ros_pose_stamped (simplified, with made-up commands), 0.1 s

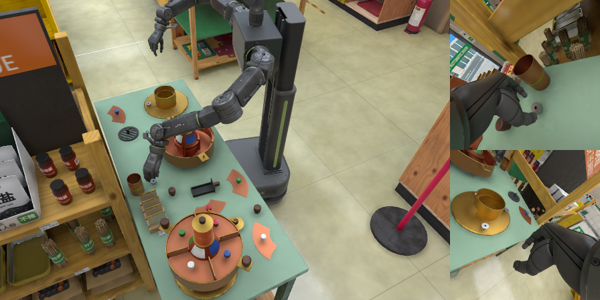R 505 -280 173, 0 0 -100, 69 72 0, 17, tips 13 19 104, 13 60 106, 6 36 62, -8 33 56, -18 33 50. L 584 470 51, 0 0 -100, -55 -83 0, 22, tips 12 -15 104, 13 -63 105, 5 -37 62, -8 -34 55, -18 -33 50. Base. Camera 453 1388 1170, -13 -66 -74, -98 18 1
right_pose: {position: {x: 0.5050, y: -0.2797, z: 0.1726}, orientation: {x: 0.371, y: 0.929, z: -0.001, w: 0.002}}
right_gripper: {position: 0.0169}
right_thumb: {thumb_x: 0.0128, thumb_y: 0.0186, thumb_z: 0.1044}
right_index: {index_x: 0.0125, index_y: 0.0597, index_z: 0.1057}
right_middle: {middle_x: 0.0057, middle_y: 0.0364, middle_z: 0.0622}
right_ring: {ring_x: -0.0084, ring_y: 0.0334, ring_z: 0.0555}
right_little: {little_x: -0.0184, little_y: 0.0330, little_z: 0.0497}
left_pose: {position: {x: 0.5840, y: 0.4705, z: 0.0513}, orientation: {x: -0.957, y: 0.289, z: 0.000, w: 0.001}}
left_gripper: {position: 0.0219}
left_thumb: {thumb_x: 0.0124, thumb_y: -0.0155, thumb_z: 0.1043}
left_index: {index_x: 0.0126, index_y: -0.0631, index_z: 0.1051}
left_middle: {middle_x: 0.0052, middle_y: -0.0368, middle_z: 0.0622}
left_ring: {ring_x: -0.0085, ring_y: -0.0339, ring_z: 0.0554}
left_little: {little_x: -0.0182, little_y: -0.0326, little_z: 0.0501}
base: {forward: 0.0000, left: 0.0000, turn_left: 0.000}

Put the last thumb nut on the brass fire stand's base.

right_pose: {position: {x: 0.5051, y: -0.2800, z: 0.1726}, orientation: {x: 0.371, y: 0.929, z: -0.001, w: 0.002}}
right_thumb: {thumb_x: 0.0126, thumb_y: 0.0187, thumb_z: 0.1044}
right_index: {index_x: 0.0125, index_y: 0.0594, index_z: 0.1056}
right_middle: {middle_x: 0.0057, middle_y: 0.0365, middle_z: 0.0624}
right_little: {little_x: -0.0182, little_y: 0.0330, little_z: 0.0498}
left_pose: {position: {x: 0.5852, y: 0.4712, z: 0.0437}, orientation: {x: -0.957, y: 0.289, z: -0.002, w: 0.002}}
left_gripper: {position: 0.0215}
left_thumb: {thumb_x: 0.0127, thumb_y: -0.0154, thumb_z: 0.1044}
left_index: {index_x: 0.0132, index_y: -0.0626, index_z: 0.1053}
left_middle: {middle_x: 0.0052, middle_y: -0.0368, middle_z: 0.0625}
left_ring: {ring_x: -0.0087, ring_y: -0.0334, ring_z: 0.0549}
left_little: {little_x: -0.0175, little_y: -0.0327, little_z: 0.0501}
base: {forward: -0.0001, left: 0.0001, turn_left: 0.000}
